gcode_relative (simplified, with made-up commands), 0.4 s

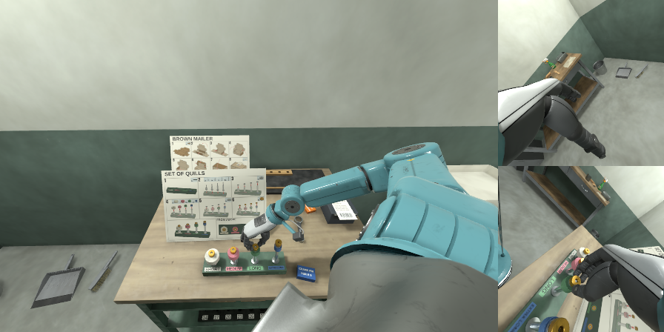R 313 -327 956, -1 -1 -100, 67 74 -1, 11, tips 11 34 123, 24 61 125, 6 59 124. L 330 461 1231, 1 0 -100, -87 -50 -1, 96, tips 15 12 123, 21 -106 124, 4 -106 125. Base. Head -46 36. Camera 87 -63 1542, 56 -58 -59, -72 -70 0

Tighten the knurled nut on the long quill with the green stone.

T1 G91 G1 X-0.1 Y1.6 Z0.1 A0.2 B0.0 C-26.5 S0.0
T1 M100 (thumb) 1.4 -2.7 1.5
T1 M100 (index) 0.9 1.0 0.9
T1 M100 (middle) 0.4 1.3 0.8
